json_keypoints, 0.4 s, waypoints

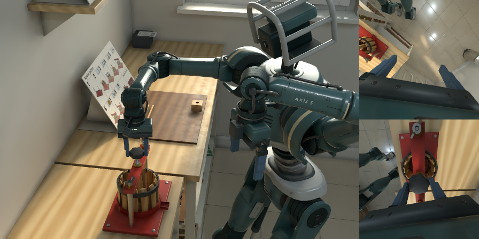R 482 -136 236, -2 0 -100, 95 -32 -2, 50. L 333 319 479, 0 0 -100, 0 100 0, 110. Base. Camera 819 1122 1158, -31 -80 -52, -93 36 1
{"right": {"points": [484.6, -136.1, 356.1, 449.0, -124.4, 236.8, 515.8, -146.8, 235.5]}, "left": {"points": [333.4, 318.8, 599.5, 333.4, 383.8, 479.5, 333.5, 253.8, 479.5]}, "base": [0.0, 0.0, 0.000]}

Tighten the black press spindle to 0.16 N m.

{"right": {"points": [487.1, -136.1, 356.4, 473.0, -107.0, 236.9, 494.1, -164.2, 236.0]}, "left": {"points": [333.8, 318.7, 599.4, 333.8, 383.7, 479.4, 333.9, 253.7, 479.4]}, "base": [-0.3, -0.4, 0.000]}
